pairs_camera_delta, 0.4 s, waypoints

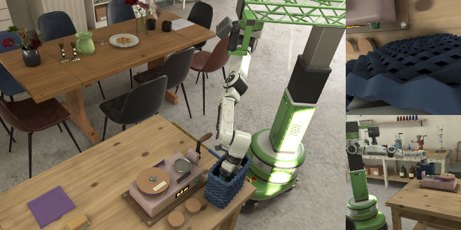R 225 300 1294, -24 87 42, 60 -21 77, 80. Camera 1966, 5 -78 -63

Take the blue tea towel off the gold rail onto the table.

position x=+7 y=-76 z=-58 rotation rx=-0.1 ry=+0.2 rz=+0.2
